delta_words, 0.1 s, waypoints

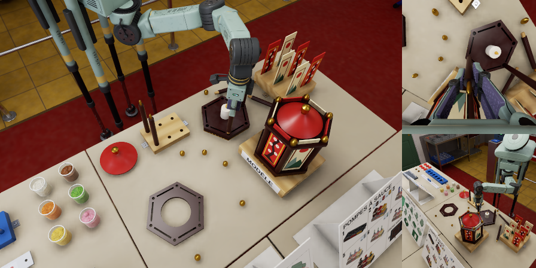R 121 723 577, 0 100 1, 22 -1 98, 16. Base. Camera 902, 1 84 55, 100 -2 0

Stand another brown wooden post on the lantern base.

R down 14 near 1 tipnear 1 close 16
